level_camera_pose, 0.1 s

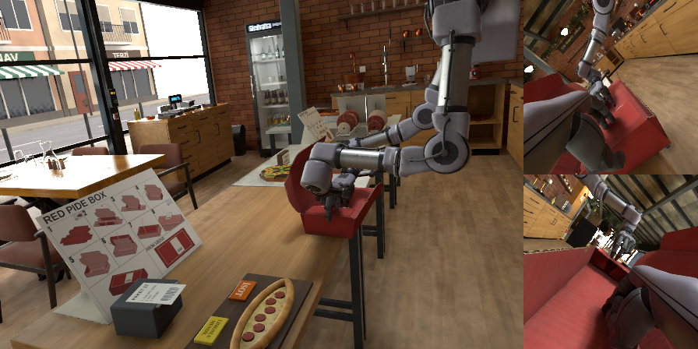R 246 528 1310, -24 89 -39, -48 -46 -75, 0, tips 21 44 80, 21 50 125, 5 43 74, -11 40 66, -27 37 59. L 171 460 1113, -1 96 28, -44 25 -86, 47, tips 15 -17 124, 24 -80 125, 5 -77 125, -11 -40 66, -27 -38 60. Base. Camera 1339, -3 27 96, 99 11 0
R562632578476589461452454425000t500500500i500500500m500500500r500500500l500500500 L543615528499596528456525414047t500500500i500500500m500500500r500500500l500500500 B500500500

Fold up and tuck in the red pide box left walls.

R563636577476590463452456424000i500500499 L543620528494598519455514412044t500499500i499506500r500499500
